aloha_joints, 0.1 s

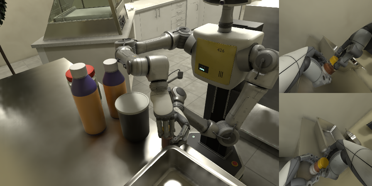R joints 91 30 -63 80 -98 65 -164, 617 130 103, 0 -1 -100, 59 80 0, 35, tips 14 25 134, 25 77 135, 6 75 135, -11 70 131. L joints 26 0 -38 107 -65 -103 137, 613 131 49, 96 8 -25, 8 -100 0, 35, tips 14 -24 134, 25 -75 135, 7 -76 135, -11 -75 131. Torso joints 714. Camera 977 470 610, -49 -66 -57, -76 64 -9
[0.455, -0.009, -0.664, 1.874, -1.137, -1.792, 2.399, 0.34, 0.014, -0.024, 0.134, 0.025, -0.075, 0.135, 0.007, -0.076, 0.135, -0.011, -0.075, 0.131, 1.582, 0.520, -1.103, 1.394, -1.709, 1.138, -2.860, 0.34, 0.014, 0.025, 0.134, 0.025, 0.077, 0.135, 0.006, 0.075, 0.135, -0.011, 0.070, 0.131, 0.714]

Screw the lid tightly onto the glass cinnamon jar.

[0.451, -0.008, -0.666, 1.869, -1.135, -1.791, 2.406, 0.20, 0.017, -0.058, 0.123, 0.023, -0.056, 0.130, 0.006, -0.066, 0.132, -0.011, -0.070, 0.130, 1.573, 0.520, -1.097, 1.386, -1.692, 1.130, -2.899, 0.30, 0.014, 0.027, 0.133, 0.025, 0.075, 0.135, 0.006, 0.072, 0.135, -0.011, 0.069, 0.131, 0.714]
